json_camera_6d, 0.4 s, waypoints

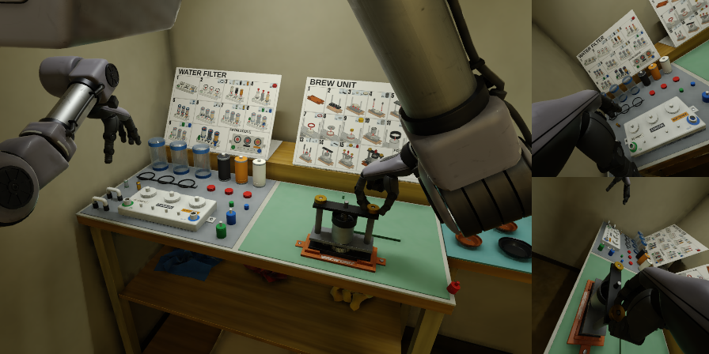R 244 67 767, -1 88 47, -77 -30 56, 24, tips 15 27 124, 22 66 125, 5 65 126, -11 40 66, -27 38 59. L -356 -70 839, -1 88 47, -18 46 -87, 96, tips 15 12 123, 26 -105 124, 5 -106 125, -16 -106 122, -40 -102 103. Base. Camera 569, 1 -88 -47
{"right": {"position": [0.244, 0.067, 0.767], "rotation": [-0.633, 0.356, -0.688, -0.774, -0.300, 0.557], "gripper": 0.024, "thumb": [0.015, 0.027, 0.124], "index": [0.022, 0.066, 0.125], "middle": [0.005, 0.065, 0.126], "ring": [-0.011, 0.040, 0.066], "little": [-0.027, 0.038, 0.059]}, "left": {"position": [-0.356, -0.070, 0.839], "rotation": [0.984, 0.089, -0.152, -0.176, 0.459, -0.871], "gripper": 0.096, "thumb": [0.015, 0.012, 0.123], "index": [0.026, -0.105, 0.124], "middle": [0.005, -0.106, 0.125], "ring": [-0.016, -0.106, 0.122], "little": [-0.040, -0.102, 0.103]}, "base": [0.000, 0.000, 0.000]}

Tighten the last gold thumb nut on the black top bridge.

{"right": {"position": [0.244, 0.067, 0.767], "rotation": [-0.633, 0.356, -0.688, -0.774, -0.300, 0.557], "gripper": 0.000, "thumb": [0.017, 0.046, 0.118], "index": [0.021, 0.056, 0.122], "middle": [0.005, 0.054, 0.121], "ring": [-0.011, 0.040, 0.064], "little": [-0.027, 0.038, 0.057]}, "left": {"position": [-0.356, -0.069, 0.839], "rotation": [0.984, 0.089, -0.152, -0.176, 0.459, -0.871], "gripper": 0.096, "thumb": [0.015, 0.012, 0.123], "index": [0.026, -0.105, 0.124], "middle": [0.005, -0.106, 0.125], "ring": [-0.016, -0.106, 0.122], "little": [-0.040, -0.102, 0.103]}, "base": [0.000, 0.000, 0.000]}
